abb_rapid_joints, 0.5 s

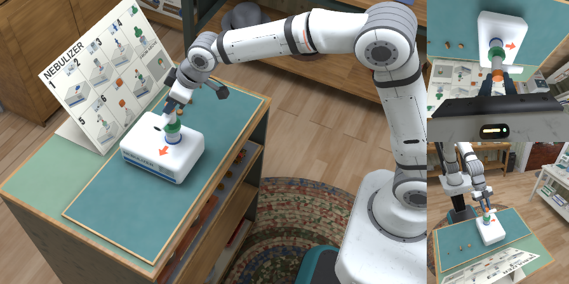R joints -3 21 96 5 35 -9, 687 46 236, 46 7 -89, -16 99 0, 24. Torso joints 497. Camera 242 732 1105, 26 -56 -79, -91 -41 -1
MoveAbsJ [-3.3,21.2,96.4,4.6,34.9,-9.1], vmax, fine, tool0;
g_MoveTo 24.4;
Set_torso [497.5];

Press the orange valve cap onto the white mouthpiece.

MoveAbsJ [-3.2,21.7,96.8,4.7,34.2,-9.3], vmax, fine, tool0;
g_MoveTo 0.0;
